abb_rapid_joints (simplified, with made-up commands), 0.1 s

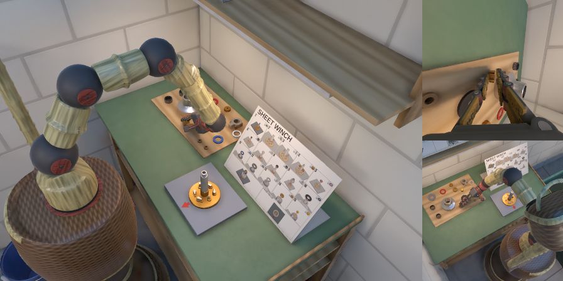R joints -6 34 43 78 72 57 -61, 569 278 40, -9 79 -61, -7 61 79, 19. Torso joints 229. Base. Camera 128 -777 1104, 33 61 -72, 88 -47 0
MoveAbsJ [-5.9,34.3,43.3,78.0,72.1,56.5,-60.9], v10, fine, tool0;
g_MoveTo 19.5;
Set_torso [228.7];
Set_base [0.0,0.0,0.0];

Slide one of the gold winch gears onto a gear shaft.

MoveAbsJ [-5.9,34.2,43.3,78.0,72.1,56.5,-60.9], v10, fine, tool0;
g_MoveTo 27.3;
Set_base [-0.1,0.0,0.0];
